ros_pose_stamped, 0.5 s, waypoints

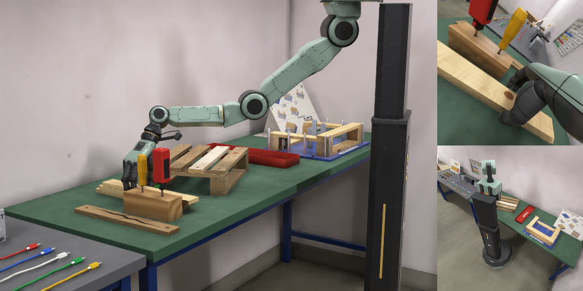R 683 405 897, 0 0 -100, 28 96 0, 70, tips 19 12 149, 31 101 150, 8 101 150, -13 48 80. Base. Camera -290 2297 1496, 33 -92 -21, -94 -34 0
pose: {position: {x: 0.6833, y: 0.4055, z: 0.8971}, orientation: {x: -0.140, y: -0.990, z: -0.002, w: 0.001}}
gripper: {position: 0.0699}
thumb: {thumb_x: 0.0192, thumb_y: 0.0116, thumb_z: 0.1487}
index: {index_x: 0.0307, index_y: 0.1006, index_z: 0.1500}
middle: {middle_x: 0.0079, middle_y: 0.1007, middle_z: 0.1498}
ring: {ring_x: -0.0133, ring_y: 0.0482, ring_z: 0.0795}
base: {forward: 0.0000, left: 0.0000, turn_left: 0.000}

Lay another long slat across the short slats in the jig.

pose: {position: {x: 0.6833, y: 0.4055, z: 0.8968}, orientation: {x: -0.139, y: -0.990, z: -0.002, w: 0.001}}
gripper: {position: 0.0501}
thumb: {thumb_x: 0.0198, thumb_y: 0.0255, thumb_z: 0.1478}
index: {index_x: 0.0302, index_y: 0.0900, index_z: 0.1496}
middle: {middle_x: 0.0079, middle_y: 0.0901, middle_z: 0.1488}
ring: {ring_x: -0.0133, ring_y: 0.0481, ring_z: 0.0794}
base: {forward: 0.0002, left: 0.0000, turn_left: 0.000}
